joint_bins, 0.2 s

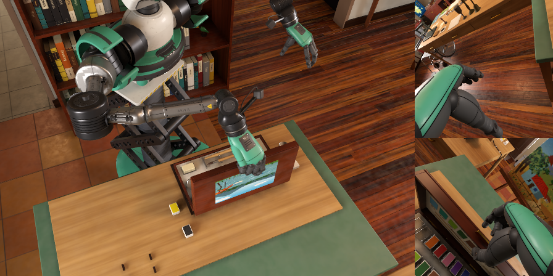R joints 121 50 -106 100 77 -75 67, 571 -208 201, -8 5 -100, 96 -25 -9, 27, tips 15 18 124, 15 76 125, 6 44 74, -10 40 66, -21 39 60. L joints 86 94 -75 128 70 -62 39, 448 342 148, 1 0 -100, -100 -1 -1, 96, tips 15 12 123, 21 -106 124, 4 -106 125, -13 -107 122, -28 -104 102. Torso joints 242. Base. Camera 813 -750 1075, -35 50 -79, 81 58 0

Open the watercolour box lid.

126 122 119 109 125 142 117 70 128 128 128 128 128 128 128 128 128 128 128 128 128 128 128 128 128 128 128 128 128 128 255 128 128 128 128 128 128 128 128 128 128 128 128 128 128 128 128 128 128 128
